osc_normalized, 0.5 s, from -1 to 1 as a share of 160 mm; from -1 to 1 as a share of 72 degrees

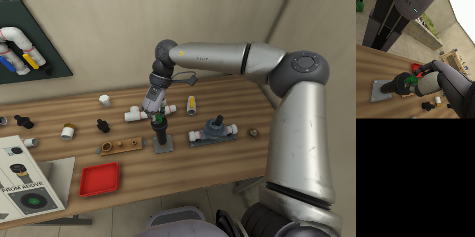R 420 7 201, 1 -1 -100, -76 65 -1, 8, tips 17 24 104, 18 53 106, 6 37 52, -8 36 46. Base. Head -9 55. Camera 122 -12 623, 56 -9 -82, -16 -99 0

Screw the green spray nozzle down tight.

[-0.002, 0.002, 0.000, -0.002, 0.001, -0.417, 1.00, -0.026, -0.132, 0.044, 0.007, 0.138, 0.057, 0.000, 0.000, 0.000, 0.000, 0.000, 0.000, 0.000, 0.000, 0.000, 0.000, 0.000]
